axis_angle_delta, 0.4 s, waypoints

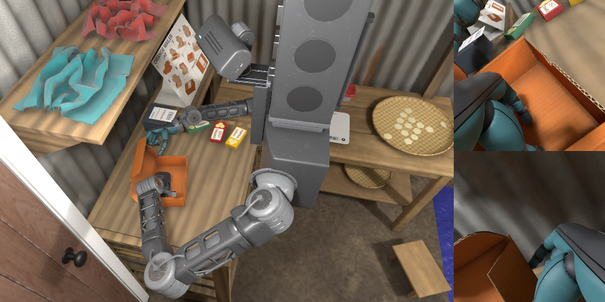R 536 -88 142, 15 93 -35, 99 -15 1, 39, tips 14 9 124, 15 83 125, 6 44 74, -10 40 66. L 453 24 28, 0 0 -100, -12 99 0, 20, tips 15 -23 125, 15 -72 125, 7 -43 74, -10 -40 66. Base. Camera 65 652 1216, 12 -59 -80, -98 -19 -2

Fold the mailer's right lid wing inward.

right position: 0.2 0.2 0.0; rotation: -0.11 0.07 -0.99 1.9; gripper: 3.7; thumb: 0.1 0.2 0.1; index: 0.0 0.0 0.0; middle: 0.0 0.0 -0.1; ring: 0.0 0.0 -0.1
left position: -0.5 0.1 -1.2; rotation: -0.75 0.63 -0.18 0.5; gripper: 1.9; thumb: 0.2 -0.2 -0.1; index: 0.0 -0.1 0.0; middle: 0.0 0.0 0.0; ring: 0.0 0.0 0.0
